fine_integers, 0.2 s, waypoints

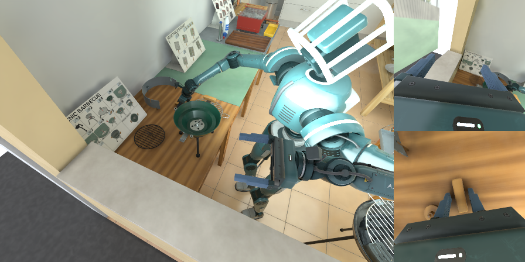R 571 -424 17, 38 -19 -91, -43 -90 1, 41. L 394 320 530, 95 -30 -7, -30 -95 1, 110. Base. Camera 525 557 941, -5 -62 -78, -100 7 0
57139,-42409,1657,28936,-6534,6356,4054,39424,31991,53034,21326,-3152,19832,11000,0,0,0

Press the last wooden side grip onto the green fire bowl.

57113,-42425,1662,28927,-6540,6465,54,39409,31979,53018,21322,-3153,19833,11000,19,-10,3
